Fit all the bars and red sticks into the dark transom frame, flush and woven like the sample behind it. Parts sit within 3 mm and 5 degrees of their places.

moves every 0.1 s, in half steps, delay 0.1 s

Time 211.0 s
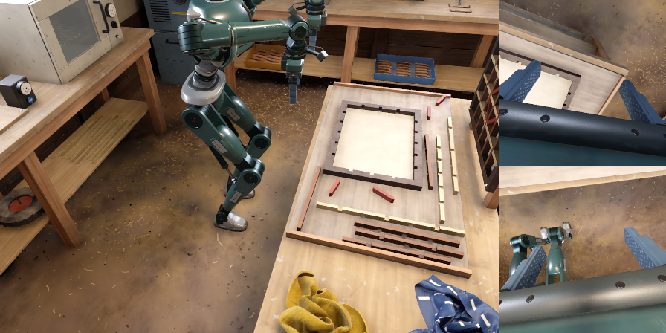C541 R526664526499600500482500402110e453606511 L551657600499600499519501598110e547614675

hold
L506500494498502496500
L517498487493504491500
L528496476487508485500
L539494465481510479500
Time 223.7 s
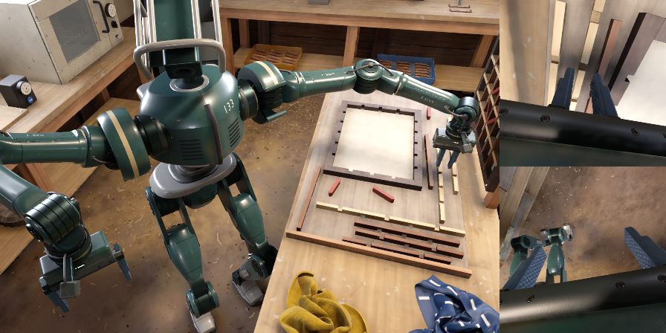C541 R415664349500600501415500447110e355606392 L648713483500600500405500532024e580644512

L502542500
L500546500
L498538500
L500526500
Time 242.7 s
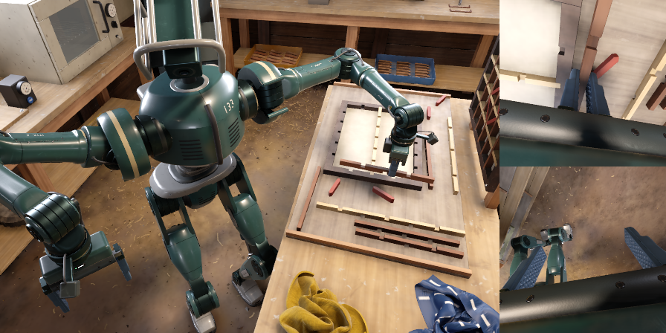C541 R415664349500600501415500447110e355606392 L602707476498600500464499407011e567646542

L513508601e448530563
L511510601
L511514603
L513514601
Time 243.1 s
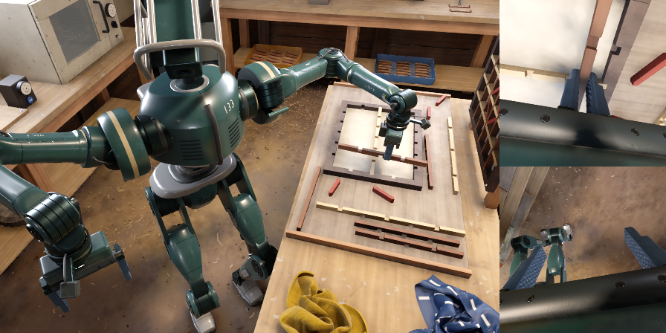C541 R415664349500600501415500447110e355606392 L604709498498600500464499407011e556651554

L510516587e458514533
L507516569e468516522
L507518547
L504518528
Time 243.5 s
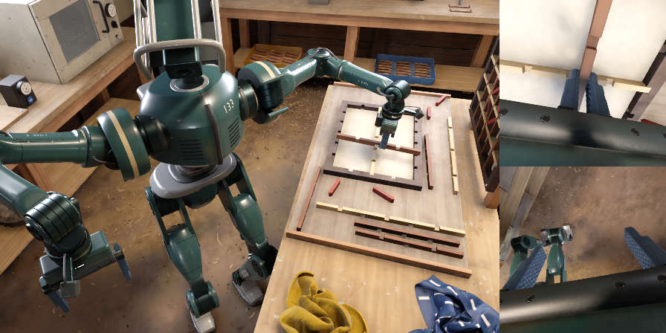C541 R415664349500600501415500447110e355606392 L606712512497600500464499407011e550653559

L501516514
L500514506
hold
hold
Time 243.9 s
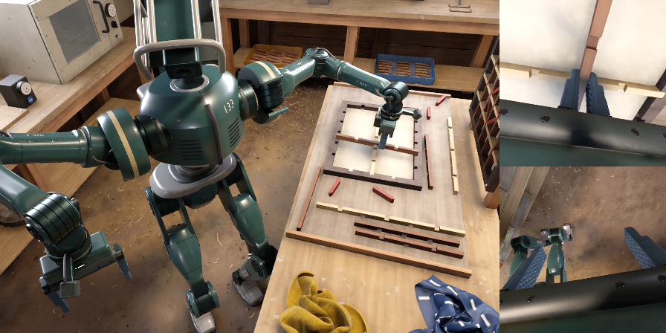C541 R415664349500600501415500447110e355606392 L606716515498600500464499407011e548654561

hold
L500502500500494500500
L502506502500490500500
L500508502500492502500
L500508500
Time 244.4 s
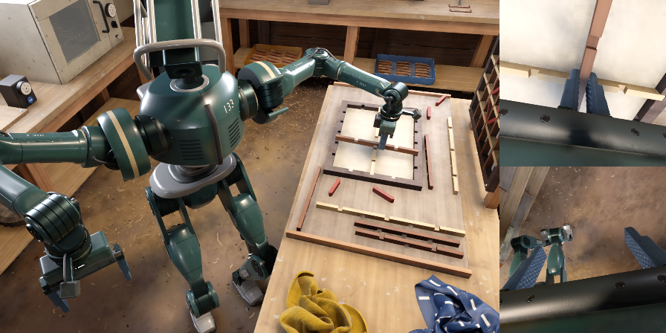C541 R415664349500600501415500447110e355606392 L606716515498600500468499405011e548654560

L500508500
L500508500
L502508498500500500500
L504508498
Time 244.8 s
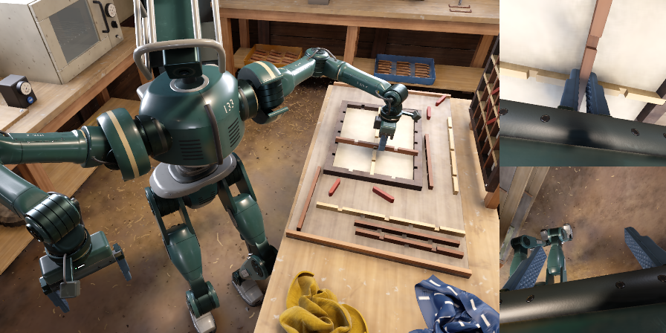C541 R415664349500600501415500447110e355606392 L606718515497600500469499405011e548654560

L502508498
L500510500
L500514500500500498500
L498516500
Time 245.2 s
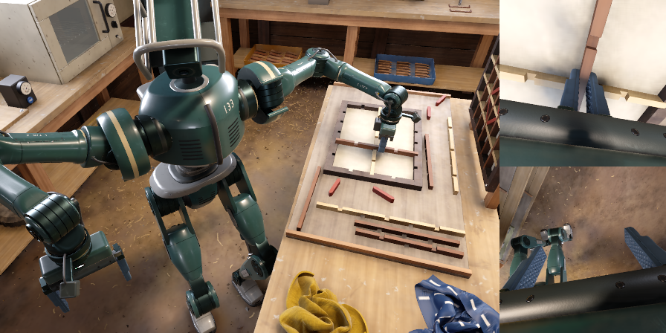C541 R415664349500600501415500447110e355606392 L607720515497600500469499405011e549654560

L498514500498500496500
L500512498498500496500
L500508498498500498500
hold
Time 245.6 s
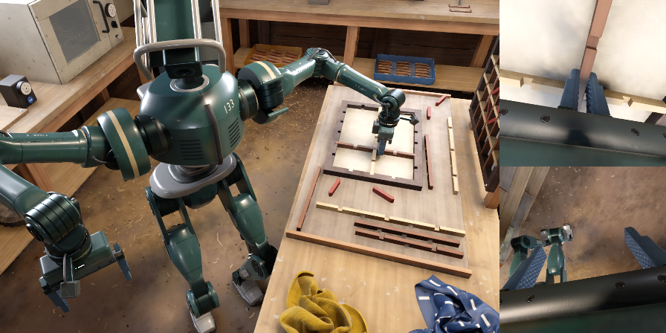C541 R415664349500600501415500447110e355606392 L607723515500600499469500405011e548654561

hold
L498504500500500500511
hold
L500502500
